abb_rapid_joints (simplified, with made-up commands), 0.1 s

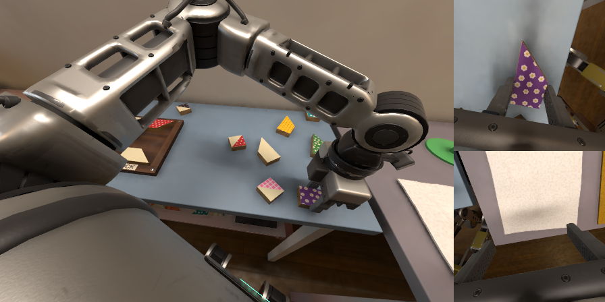R joints 125 68 -96 95 106 -115 4, 390 -380 223, 0 0 -100, 44 -90 0, 110. L joints 104 6 -103 103 101 -76 22, 343 -47 24, 0 0 -100, -95 -32 0, 45. Torso joints 329. Base. Head 32 48. Camera 107 42 350, 57 35 -74, 53 -85 0
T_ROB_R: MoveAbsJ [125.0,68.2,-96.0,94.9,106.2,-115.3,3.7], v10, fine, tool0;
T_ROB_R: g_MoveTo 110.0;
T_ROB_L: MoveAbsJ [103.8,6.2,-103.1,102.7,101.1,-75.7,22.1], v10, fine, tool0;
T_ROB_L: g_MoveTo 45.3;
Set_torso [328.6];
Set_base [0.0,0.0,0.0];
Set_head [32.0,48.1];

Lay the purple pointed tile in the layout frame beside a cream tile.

T_ROB_L: MoveAbsJ [105.1,7.1,-101.4,103.2,102.7,-77.3,21.2], v100, fine, tool0;
T_ROB_L: g_MoveTo 35.4;
